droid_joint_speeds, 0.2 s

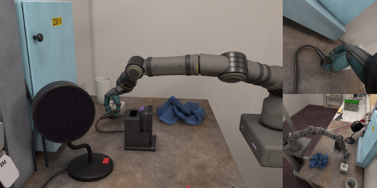R joints -33 69 -61 50 35 52 35, 689 40 51, -1 0 -100, 81 -58 -1, 25, tips 13 20 104, 16 58 106, 3 58 105. Torso joints 533. Camera 506 999 447, 7 -95 -31, -100 -8 1

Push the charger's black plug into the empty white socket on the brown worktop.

[0.30, -0.54, 0.44, 0.49, 0.44, -0.46, -1.82, 0.88, 0.004, 0.019, -0.015, 0.000, -0.011, -0.008, -0.002, -0.001, -0.005, 0.001]
